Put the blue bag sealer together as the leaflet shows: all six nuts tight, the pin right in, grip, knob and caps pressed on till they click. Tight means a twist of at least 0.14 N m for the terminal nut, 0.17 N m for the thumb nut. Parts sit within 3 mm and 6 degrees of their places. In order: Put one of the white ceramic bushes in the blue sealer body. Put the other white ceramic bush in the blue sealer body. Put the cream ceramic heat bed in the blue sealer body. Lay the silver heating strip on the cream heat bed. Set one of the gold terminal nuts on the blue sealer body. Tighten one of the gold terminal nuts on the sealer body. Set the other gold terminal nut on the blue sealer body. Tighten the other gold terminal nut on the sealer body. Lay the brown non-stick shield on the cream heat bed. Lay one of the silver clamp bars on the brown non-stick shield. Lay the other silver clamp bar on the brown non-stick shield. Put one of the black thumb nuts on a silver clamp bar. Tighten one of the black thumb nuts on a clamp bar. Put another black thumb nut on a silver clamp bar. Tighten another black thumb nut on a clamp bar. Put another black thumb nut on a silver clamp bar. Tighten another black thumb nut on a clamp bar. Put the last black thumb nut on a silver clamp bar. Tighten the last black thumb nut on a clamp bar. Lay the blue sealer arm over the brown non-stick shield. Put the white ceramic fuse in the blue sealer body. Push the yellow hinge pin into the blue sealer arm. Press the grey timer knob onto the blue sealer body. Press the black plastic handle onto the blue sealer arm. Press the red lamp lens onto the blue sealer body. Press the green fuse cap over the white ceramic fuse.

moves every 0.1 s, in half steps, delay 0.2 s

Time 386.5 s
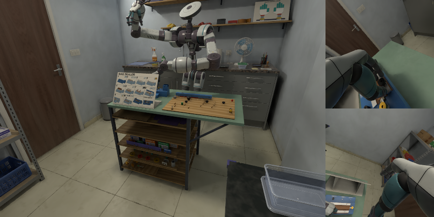C525 R440480680500600500438500422119t521486652i530630654m506630655e421494787 L474624666489599501584510447029t523469654i533419654m509420655e611564626

hold
Lt500502500i500498500m500497500
Lt500505500i500494500m500494500
Lt500508500i500492500m500491500
hold
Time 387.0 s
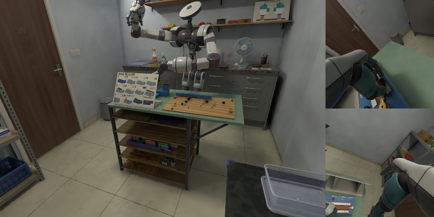C525 R440480680500600500438500422119t521486652i530630654m506630655e421494787 L474624666489599501584510447025t521465653i534419654m509419655e611564626

hold
hold
L500498500i500499500
L500484504500502500500
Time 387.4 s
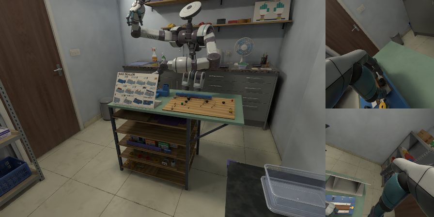C525 R440480680500600500438500422119t521486652i530630654m506630655e421494787 L474624667489599501584510447041t521473653i534411654m509411655e611564626

L503464504
L513438491500498500500
L529428472501492498500
L553450446502486496500
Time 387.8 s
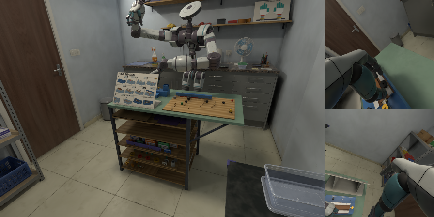C525 R440480680500600500438500422119t521486652i530630654m506630655e421494787 L475618667488599501584510447042t521473653i534411654m509410655e611562626

L575484425502480496500e586472489
L584508414502476496500e597476494
L585512413502476496500
L584516414503476495500
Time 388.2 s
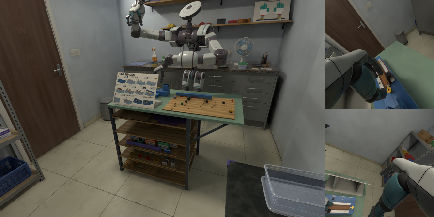C525 R440480680500600500438500422119t521486652i530630654m506630655e421494788 L487610655490600500590509457042t521473653i534411654m509410655e623556623

L583516416501476494500
L582516415500478496500
L583516414500478496500e579474512
L584516414500476496500e574472512
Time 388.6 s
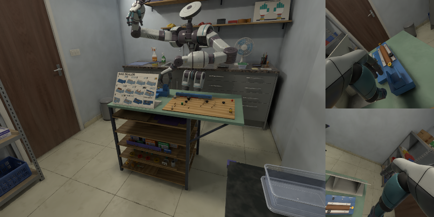C525 R440480680500600500438500422119t521486652i530630654m506630655e421494788 L505613636493600500596506474042t521473653i534411654m509410655e643552623

L584514414500476496500e571474515
L583516416500476496500
L583512414500476496500
L584516414501476494500
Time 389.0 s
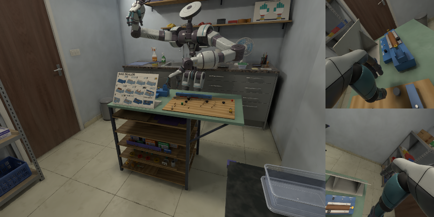C525 R440480680500600500438500422119t521486652i530630654m506630655e421494787 L523616618496600500600504491042t521473653i534411654m509410655e660547626

L583520418500478496500
L571524428499480497500e538484514
L557532443501484498500e524490510
L532534467
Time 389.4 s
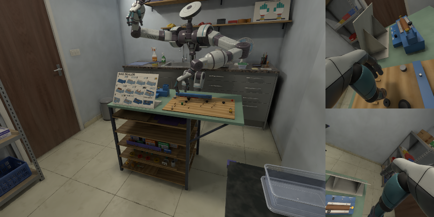C525 R440480680500600500438500422119t521486652i530630654m506630655e421494788 L541619600499600500600501508042t521473653i534411654m509410655e672543630

L511532487499498497500
L501520498
hold
hold
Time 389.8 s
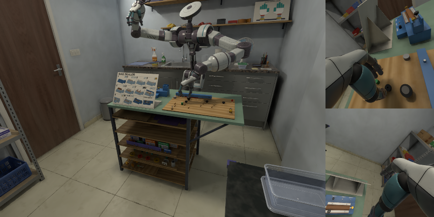C525 R440480680500600500438500422119t521486652i530630654m506630655e421494787 L547626593500600500599500514042t521473653i534411654m509410655e675543632

hold
L501514503t500498500i500501500m500503500
L503530504t500495500i500504500m500505500
L505546504500498500500t500495500m500505500
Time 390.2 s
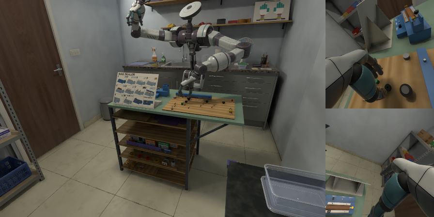C525 R440480680500600500438500422119t521486652i530630654m506630655e421494787 L547626593500600500599500514042t521473653i534411654m509410655e675543632

L503552504t500495500i500504500m500506500
L503544504t500496500i500504500m500505500
L502530501t500496500i500504500m500506500
L501512498t500496500i500504500m500506500
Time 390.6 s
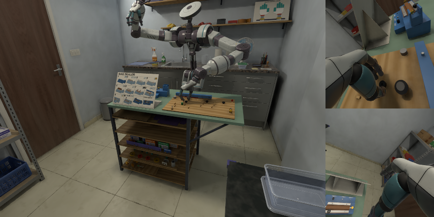C525 R440480680500600500438500422119t521486652i530630654m506630655e421494787 L547637595501600500599499515029t521466653i534416654m509418655e674547632

Lt500496500i500504500m500506500
L499500502t500496500i500504500m500506500
Lt500501500i500505500m500501499
Li500505500
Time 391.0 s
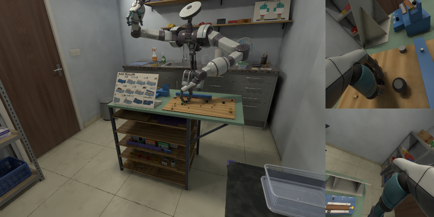C525 R440480680500600500438500422119t521486652i530630654m506630655e421494787 L547639594500600500599500515021t522463654i534420654m509424655e674548633

Li500505500
Li500505500
Li500505500
Lt500498500i500501500
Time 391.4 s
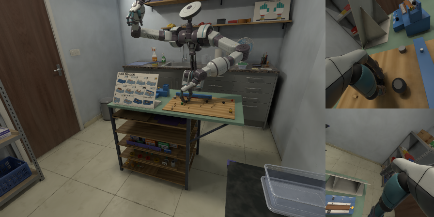C525 R440480680500600500438500422119t521486652i530630654m506630655e421494787 L547639595500600500599500515019t521465654i534426655m509424654e674548633

Lt500493498i499501499m500502499
Lt501492498
hold
Li500503499m499503499
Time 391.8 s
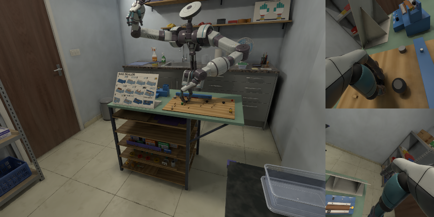C525 R440480680500600500438500422119t521486652i530630654m506630655e421494787 L547639595500600500599500515017t521463653i534427655m509424654e674548633

Lt500493499i500504499m499504499
Li499505499
L500498500
L500480500t501492498m500505498
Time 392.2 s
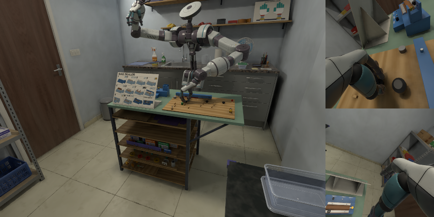C525 R440480680500600500438500422119t521486652i530630654m506630655e421494787 L547639594500600500599500515016t521462653i534428654m509424654e674548633

L495460502
L471448517500490500500
L444450537500478500500e479494488
L415464554500470500500e457512483
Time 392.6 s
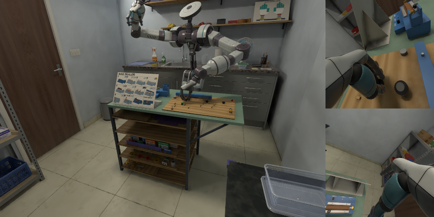C525 R440480680500600500438500422119t521486652i530630654m506630655e421494787 L546633595500600500599500516015t521462653i533428655m509425654e674547633

L398480563500464500500t500490497i499505498e437534483
L390488569500462500500t501489497i499506498m500505498
L392488570497462501500m500506498
L392486570497462501500t501489497
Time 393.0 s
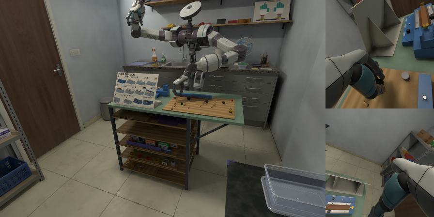C525 R440480680500600500438500422119t521486652i530630654m506630655e421494788 L528627607501600501592499538015t521462653i533429654m509425654e666549630

L392486570498462499500e385558493
L392486570498460499500e372554497
L392486570498460499500e364552505
L391490571498462499500e356550512
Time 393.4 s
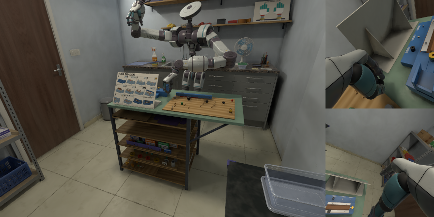C525 R440480680500600500438500422119t521486652i530630654m506630655e421494787 L506624621500600501578499562015t521462653i533429654m509425654e645562628

L391488571498462499500e349544522
L392488570498462499500e345538531
L392486570496462498500e344530541
L393490572496462498500e343526552
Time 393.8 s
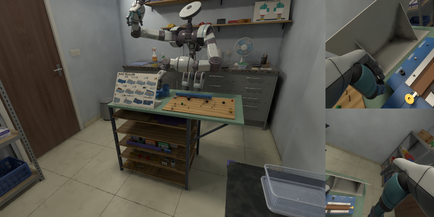C525 R440480680500600500438500422119t521486652i530630654m506630655e421494787 L483621636500600501557499582015t521462653i533429655m509425654e616572630

L391486571498462499500e343516561
L391488571498462499500e346510569
L394490571498462499500e352502579
L404498564498466499500e369498581
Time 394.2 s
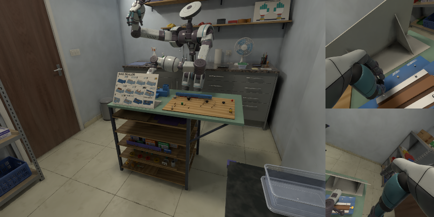C525 R440480680500600500438500422119t521486652i530630654m506630655e421494787 L461618650500600501531499595015t521462653i533429655m509425654e583577640

L420504554498470499500e391494576
L452522534498482499500
L481530515498494499500
L497524501
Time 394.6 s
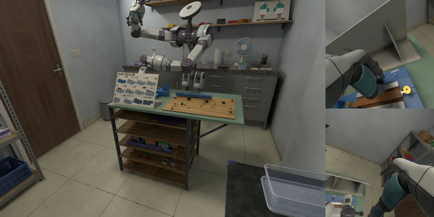C525 R440480680500600500438500422119t521486652i530630654m506630655e421494787 L442618663500600500508500600015t521462653i533429655m509425654e556577657

Lt500493498i500504498m500504498
hold
Li499503499
hold
